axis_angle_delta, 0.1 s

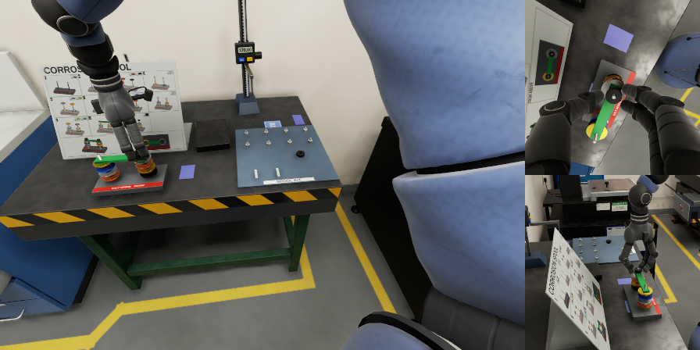R 756 90 126, 0 0 -100, -100 -5 0, 29, tips 0 -26 177, 15 25 178, -15 25 178. Base. Camera 133 -33 531, 67 -27 -69, -38 -93 0

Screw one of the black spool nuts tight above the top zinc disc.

position: 0.0 0.1 0.1; rotation: 0.01 0.00 1.00 27.9; gripper: 2.8; thumb: 0.0 0.1 0.0; index: 0.0 0.0 0.0; middle: 0.0 0.0 0.0
base: 0.0 0.0 0.0
